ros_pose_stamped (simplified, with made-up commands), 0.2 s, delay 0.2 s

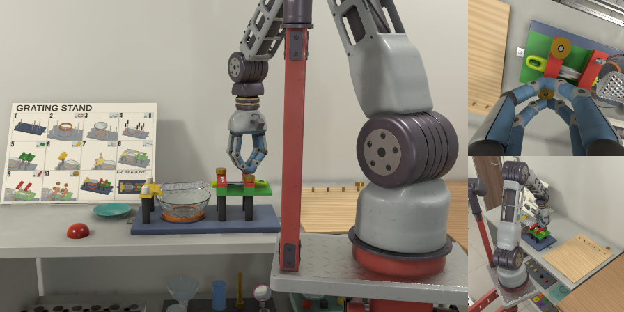R 631 316 972, 0 0 -100, -50 87 0, 0, tips 19 -4 145, 18 3 144, -18 4 145, -18 -2 144. Base. Camera -589 170 1281, 96 14 -22, 15 -99 0
pose: {position: {x: 0.6306, y: 0.3159, z: 0.9719}, orientation: {x: -0.256, y: 0.967, z: 0.000, w: 0.001}}
gripper: {position: 0.0000}
thumb: {thumb_x: 0.0193, thumb_y: -0.0040, thumb_z: 0.1449}
index: {index_x: 0.0184, index_y: 0.0032, index_z: 0.1445}
middle: {middle_x: -0.0184, middle_y: 0.0038, middle_z: 0.1446}
ring: {ring_x: -0.0184, ring_y: -0.0022, ring_z: 0.1440}
base: {forward: 0.0000, left: 0.0000, turn_left: 0.000}

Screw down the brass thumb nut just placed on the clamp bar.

pose: {position: {x: 0.6307, y: 0.3161, z: 0.9732}, orientation: {x: 0.217, y: 0.976, z: -0.001, w: 0.001}}
thumb: {thumb_x: 0.0184, thumb_y: 0.0048, thumb_z: 0.1404}
index: {index_x: 0.0184, index_y: -0.0103, index_z: 0.1375}
middle: {middle_x: -0.0184, middle_y: -0.0097, middle_z: 0.1378}
ring: {ring_x: -0.0184, ring_y: 0.0104, ring_z: 0.1378}
